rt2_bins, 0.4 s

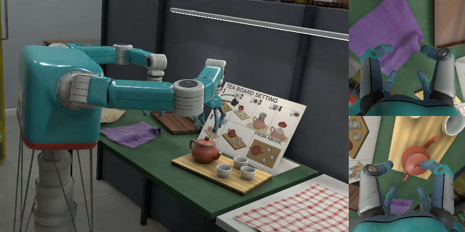R 519 -246 147, 0 0 -100, -100 1 0, 76, tips 0 -45 124, 44 0 123, 0 45 123, -44 0 123. L 417 68 109, -1 0 -100, 87 50 -1, 76, tips 0 44 123, 44 0 123, 0 -44 123, -45 0 123. Base. Camera -219 -1496 628, 41 86 -30, 91 -40 9

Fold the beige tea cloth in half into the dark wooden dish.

0 113 177 117 127 128 184 101 128 128 128 128 128 128 128 128 128 128 128 128 128 128 128 128 128 128 102 128 128 128 128 128 128 128 128 128 128 128 128 128 128 128
